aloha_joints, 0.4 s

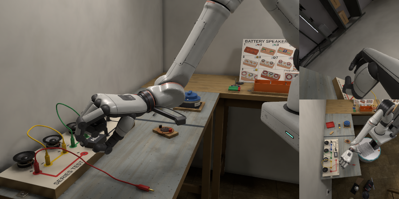R joints -8 38 110 -13 -60 20, 779 223 911, 64 25 -73, 56 50 66, 11, tips 24 43 154, 25 90 157, 9 61 105, -14 57 94, -30 56 84. Torso joints 504. Base. Camera 641 865 1232, -4 -96 -29, -100 4 -2
[-0.148, 0.666, 1.928, -0.222, -1.041, 0.354, 0.08, 0.024, 0.043, 0.154, 0.025, 0.090, 0.157, 0.009, 0.061, 0.105, -0.014, 0.057, 0.094, -0.030, 0.056, 0.084, 0.504, 0.000, 0.000, 0.000]

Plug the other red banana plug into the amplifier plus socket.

[-0.042, 0.679, 1.884, -0.640, -1.073, 0.836, 0.08, 0.024, 0.043, 0.154, 0.024, 0.090, 0.156, 0.009, 0.061, 0.105, -0.014, 0.057, 0.094, -0.030, 0.056, 0.083, 0.504, 0.000, 0.000, 0.000]
